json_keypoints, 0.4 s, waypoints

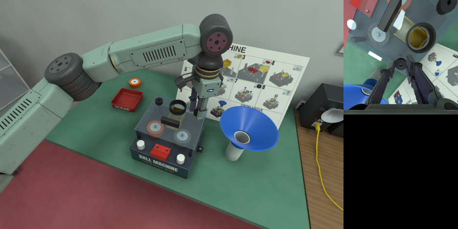R 510 -538 144, 0 0 -100, 99 16 0, 25. Base. Camera 131 -409 556, 66 -7 -75, -8 -100 3
{"arm": {"points": [510.2, -538.4, 264.1, 487.7, -541.9, 144.1, 532.6, -534.6, 144.1]}, "base": [0.0, 0.0, 0.000]}

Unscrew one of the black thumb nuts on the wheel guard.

{"arm": {"points": [511.2, -537.7, 264.1, 505.8, -546.5, 144.1, 516.3, -528.9, 144.1]}, "base": [0.0, 0.1, 0.000]}
